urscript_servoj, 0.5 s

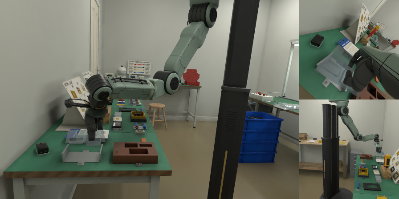R joints -68 31 64 -35 -111 110, 397 461 81, 0 0 -100, 64 -77 0, 3, tips 22 39 128, 25 69 131, 8 54 76, -14 50 68. Torso joints 749. Base. Camera -103 1101 410, 36 -91 -19, -92 -38 6
servoj([-1.1809, 0.5482, 1.1145, -0.6048, -1.9325, 1.9230])
rq_move(248)
set_thumb([0.022, 0.039, 0.128])
set_index([0.025, 0.069, 0.131])
set_middle([0.008, 0.054, 0.076])
set_ring([-0.014, 0.050, 0.068])
set_torso([0.749])
set_base([0.000, 0.000, 0.0000])

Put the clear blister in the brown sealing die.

servoj([-1.2147, 0.3667, 1.4076, -0.6591, -1.8220, 1.5657])
rq_move(255)
set_thumb([0.023, 0.046, 0.125])
set_index([0.026, 0.061, 0.126])
set_ring([-0.014, 0.052, 0.067])
set_base([0.000, 0.000, 0.0005])
